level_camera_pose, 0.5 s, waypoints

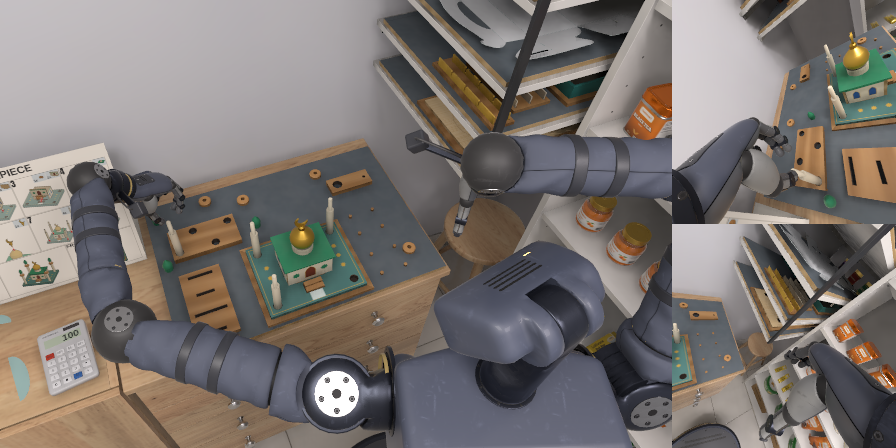R 233 633 536, 0 100 0, 47 0 88, 96, tips 15 -12 123, 21 106 124, 4 106 125, -13 107 122, -28 104 102. L -350 887 711, 4 100 3, -60 5 -80, 28, tips 15 -25 125, 24 -68 125, 6 -68 125, -10 -40 66, -22 -39 59. Base. Camera 1077, 2 79 61, 100 -2 0
R558658384500600500547500588096t500500500i500500500m500500500r500500500l500500500 L412722428504600503440505420028t500500500i500500500m500500500r500500500l500500500 B500500500

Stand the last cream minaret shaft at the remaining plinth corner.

L410726429503600503440504420028r500500499
